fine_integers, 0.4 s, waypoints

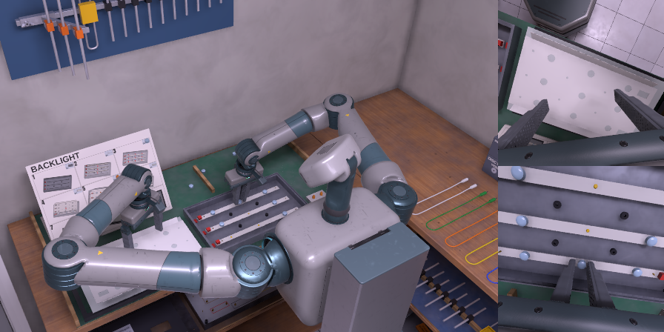R 584 -36 38, 20 0 -98, -1 100 0, 23. L 482 362 129, 0 0 -100, -50 87 0, 128. Base. Camera -651 701 1393, 65 -41 -64, -51 -86 2
58432,-3605,3816,-180,29416,-35,2262,48247,36187,12875,-8148,30319,5,12800,0,0,0

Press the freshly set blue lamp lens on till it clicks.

58365,-3520,4851,-189,31413,12,2262,48258,36185,12874,-8150,30322,6,12800,-10,-3,0
